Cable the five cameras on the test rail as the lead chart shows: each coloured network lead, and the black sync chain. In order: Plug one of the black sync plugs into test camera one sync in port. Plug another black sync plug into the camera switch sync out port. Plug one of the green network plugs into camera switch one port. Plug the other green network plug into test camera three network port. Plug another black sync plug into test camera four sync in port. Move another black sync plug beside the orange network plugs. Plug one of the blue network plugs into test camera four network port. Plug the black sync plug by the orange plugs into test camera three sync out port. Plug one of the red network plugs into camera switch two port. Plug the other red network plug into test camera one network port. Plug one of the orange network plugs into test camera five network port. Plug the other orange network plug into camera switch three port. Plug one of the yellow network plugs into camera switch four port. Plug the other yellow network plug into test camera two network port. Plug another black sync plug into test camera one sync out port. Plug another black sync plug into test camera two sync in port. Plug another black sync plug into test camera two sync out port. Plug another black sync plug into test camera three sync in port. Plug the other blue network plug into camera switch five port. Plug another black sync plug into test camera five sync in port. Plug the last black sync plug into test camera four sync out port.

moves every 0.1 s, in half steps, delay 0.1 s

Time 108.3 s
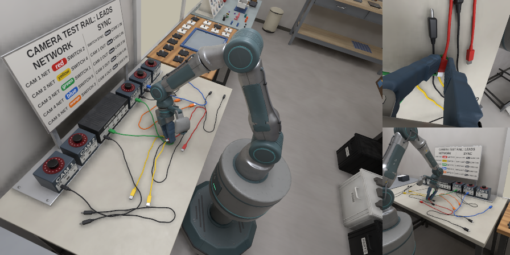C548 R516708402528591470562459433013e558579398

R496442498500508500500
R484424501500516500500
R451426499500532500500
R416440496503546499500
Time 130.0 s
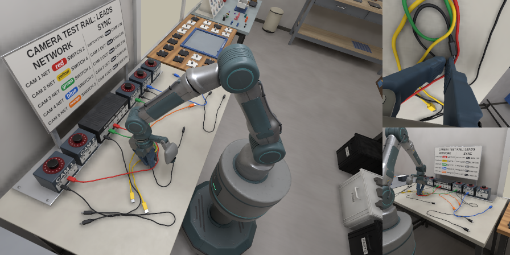C548 R496709368526596491591472469012e551582376

R514502521
R513502527
R511502531
R510504532
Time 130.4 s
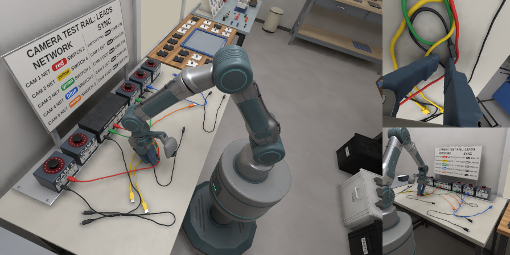C548 R498709372532594490590467473016e548584378

R513504532
R514502530
R512504529
R508506520
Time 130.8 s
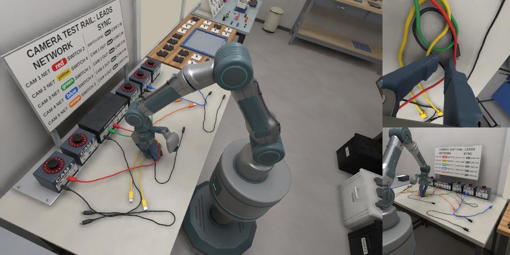C548 R500709378532594490590467473016e549583381

R504508509
hold
hold
R503506504503500508500
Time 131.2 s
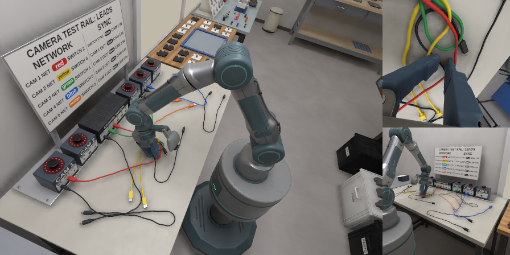C548 R500709379532594490590467473015e549583381

R503504504506502519500
R503504504506502514497
R503506504503500504497
R501506503499500493500
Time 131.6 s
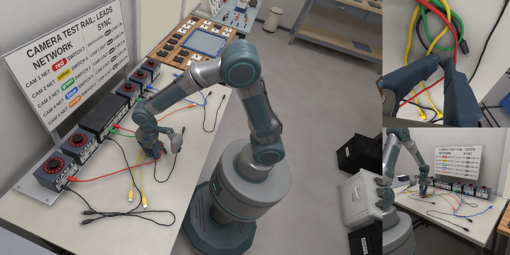C548 R500709379523597493593476472012e553580381

R504504502497500489488
R504506502498500490500
R504506502499500493500
hold
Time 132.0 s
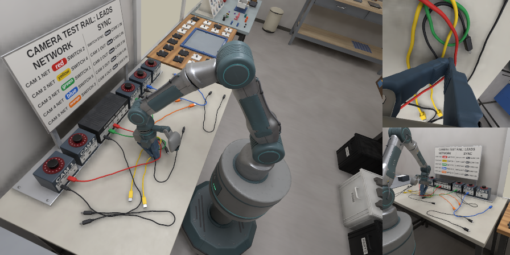C548 R500709379530595490591469473000e550582381

hold
hold
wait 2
R503486504
R501466503502502501528
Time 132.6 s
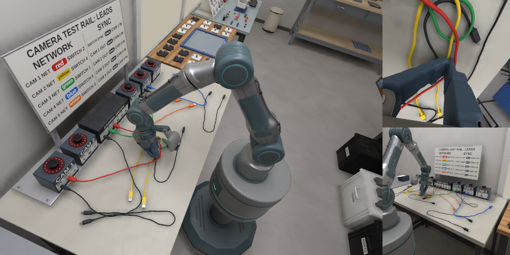C548 R500709379530595490591468473000e549583382

R502444505502516501500
R503432511503532499500
R507436526501550498500
R509450539498564499500
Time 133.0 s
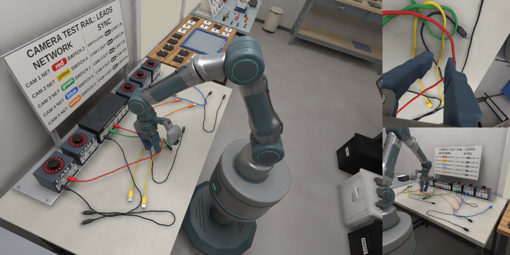C548 R500697381528595486585469457028e556578383

R509468548498572499500
R511484549500572500500
R511494549500572500500
R512496547500572500500
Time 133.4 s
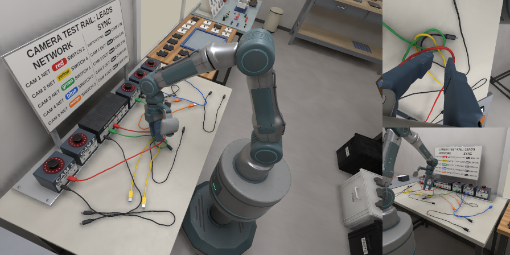C548 R501692391517595473551468420028e564574389

R510498546501572498500
R506500544500574500500
R504502543500574500500
R505500541500572500500
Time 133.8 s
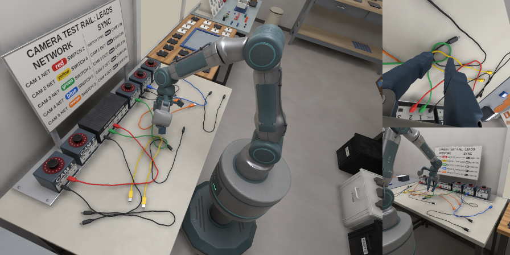C548 R503692401500595467500467405028e571572394

R505500541500572500500
R505500541502572501500
R505500541502572501500
R505498541502572501500
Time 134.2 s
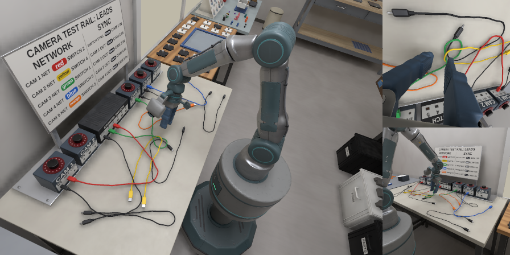C548 R504692411483594472450467420028e577569395

R507498542502572501500
R507498542502572501500
R509500543500572500500
R508500545502572501500
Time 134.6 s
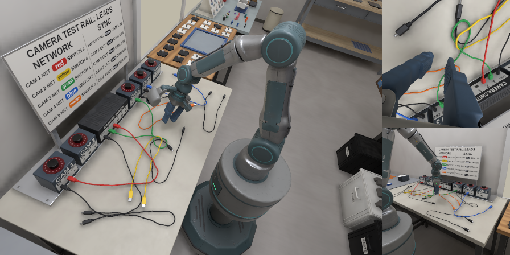C548 R505693420471594485416467458028e583567394

R510500546502572501500
R512498547502572501500
R512498547502572501500
R511500549503572499500
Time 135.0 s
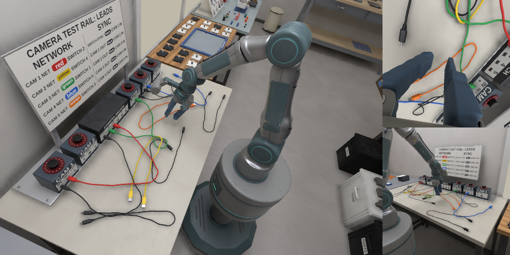C548 R507693431467594502406466508028e586566393

R513500552503572499500
R514500555503574499500
R517500558503574499500
R518500561503572499500
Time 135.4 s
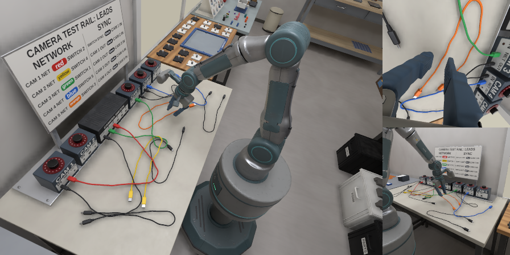C548 R509694442473594519425467557028e586567393

R518500564503568499500
R519500567503558499500
R518500564503534499500
R514498555503512499500
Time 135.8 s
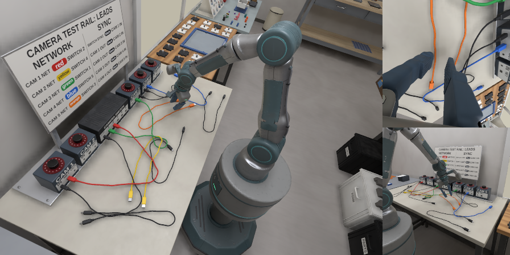C548 R513694456484594530458466584028e581569397

R510498532
hold
hold
R501496498
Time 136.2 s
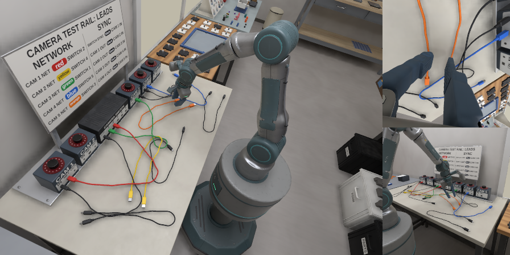C548 R514695462485594531460466585028e580570400

hold
hold
B498496500
B494485500
B489473500
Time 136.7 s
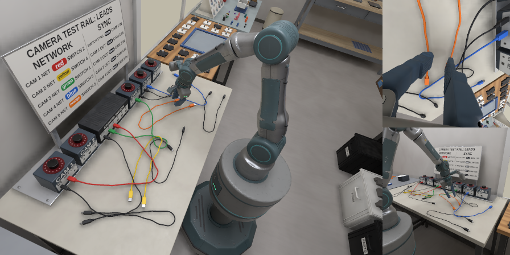C548 R514694463485594531459466585028e580570401

B487469500
B490476500
B495489500
hold
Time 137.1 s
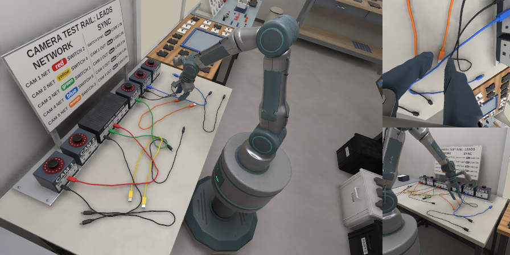C548 R519695475485594531460466585028e584570412

hold
hold
hold
hold
